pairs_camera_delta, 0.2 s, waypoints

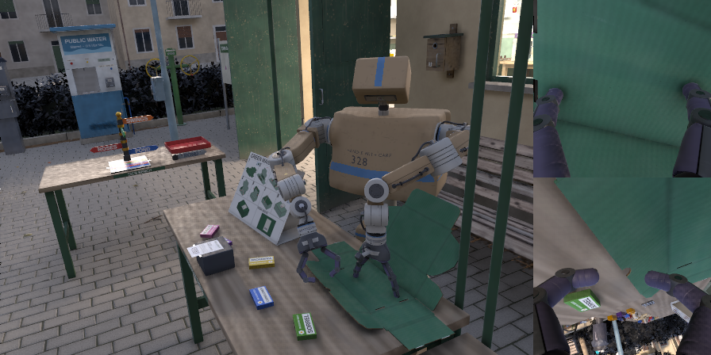R 175 317 1239, 29 94 -20, 94 -32 -13, 45, tips 0 -31 130, 0 30 130. L 338 329 1251, 8 94 33, -64 -20 74, 126, tips 0 75 146, 0 -75 146. Base. Camera 800, -8 -94 -33

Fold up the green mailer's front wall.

R: position x=+7 y=+28 z=+12 rotation rx=+0.0 ry=+0.1 rz=+0.1 grip=-1 thumb thumb_x=+0 thumb_y=+0 thumb_z=+0 index index_x=+0 index_y=+0 index_z=+0 | L: position x=+0 y=+10 z=+4 rotation rx=+0.1 ry=-0.2 rz=-0.1 grip=-7 thumb thumb_x=+0 thumb_y=-9 thumb_z=+3 index index_x=+0 index_y=+14 index_z=+5 | base forward=+0 left=-1 turn_left=+0.0
